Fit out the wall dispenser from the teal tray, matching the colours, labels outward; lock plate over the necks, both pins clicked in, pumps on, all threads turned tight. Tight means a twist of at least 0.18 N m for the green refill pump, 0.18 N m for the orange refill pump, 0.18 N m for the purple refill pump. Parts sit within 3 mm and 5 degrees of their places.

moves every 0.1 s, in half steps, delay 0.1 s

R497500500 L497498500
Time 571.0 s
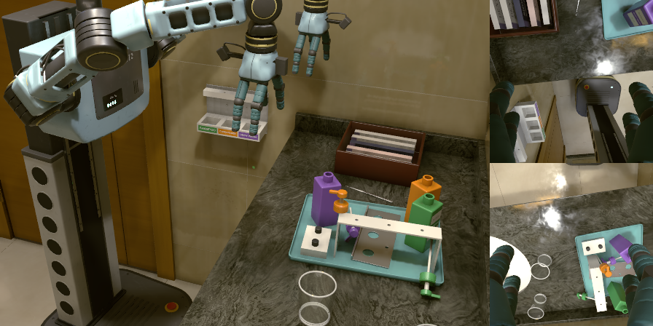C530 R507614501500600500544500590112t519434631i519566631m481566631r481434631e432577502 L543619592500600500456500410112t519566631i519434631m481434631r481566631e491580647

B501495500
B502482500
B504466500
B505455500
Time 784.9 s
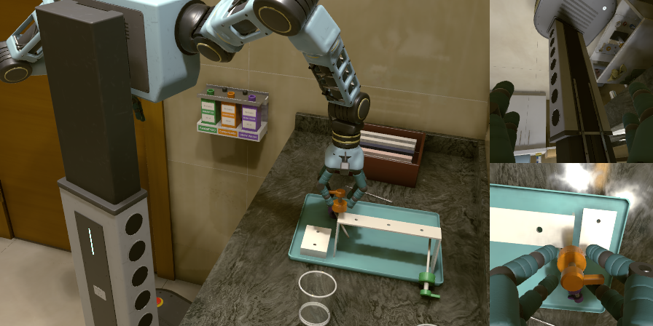C530 R554671510501600492401502515028t518478631i519522631m481522631r481478631e518555487 L406677626506583444599488493112t519566631i519434631m481434631r481566631e339630615

hold
hold
hold
Rt500505500i500494500m500494500r500505500
Ri500490500m500490500
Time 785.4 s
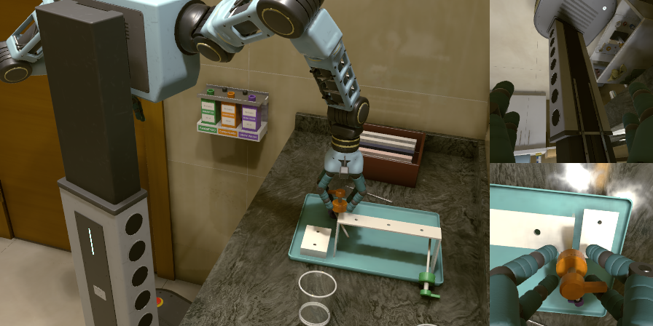C530 R554672510501600492401502515026t518479631i519521631m481521631r481478631e518555487 L406677626506583444599488493112t519566631i519434631m481434631r481566631e339630615

Rt500505500i500495500m500495500r500505500
Rt500505500i500495500m500495500r500505500
Rt500505500i500497500m500496500r500505500
Rt500502499i500496499m500497499r500503499
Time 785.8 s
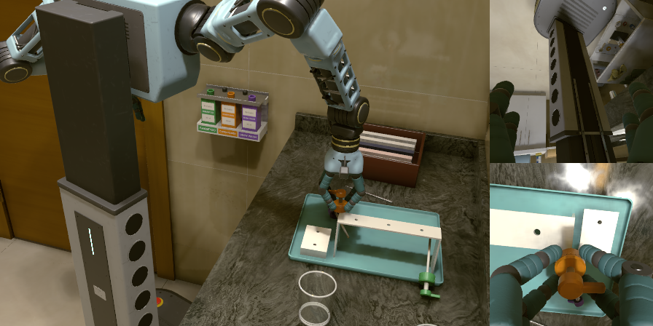C530 R554672510501600492401502516013t518485631i519514631m481515631r481484631e518555487 L406677626506583444599488493112t519566631i519434631m481434631r481566631e339630615

Rt500505497i500490496m500490496r500510496
Rt500510495i500484492m500483492r500516492
R499496501t500511495i500483491m500481491r500518491
R499478501i500485493m500484493r500516493e483494494
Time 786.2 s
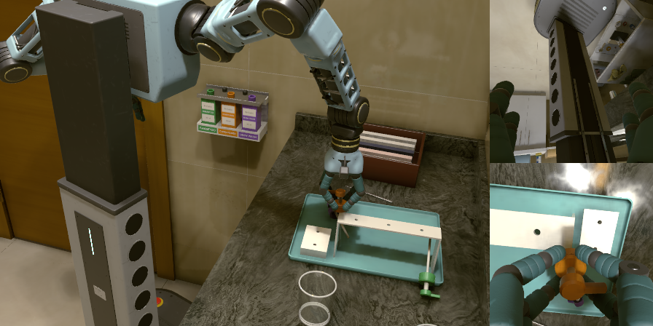C530 R554672510501600492401502516005t519488629i519510629m481511630r481488630e518555487 L406677626506583444599488493112t519566631i519434631m481434631r481566631e339630615

R499458501
R500438500
R499426499
R499416501
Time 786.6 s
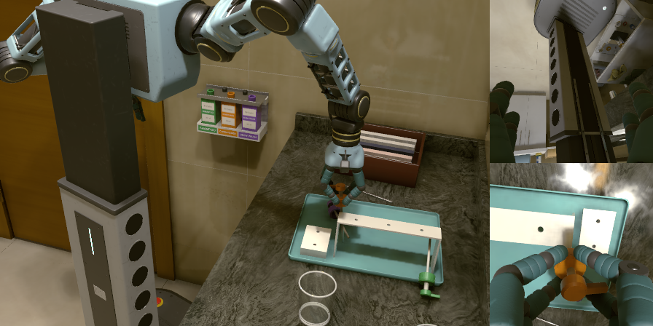C530 R554666510501600492401502516005t519489629i519510629m481509629r481488630e513551486 L406677626506583444599488493112t519566631i519434631m481434631r481566631e339629615

R499408501
R499402501e431470496
R498400507501498501500e423510470
R503414544506486503500e450534464
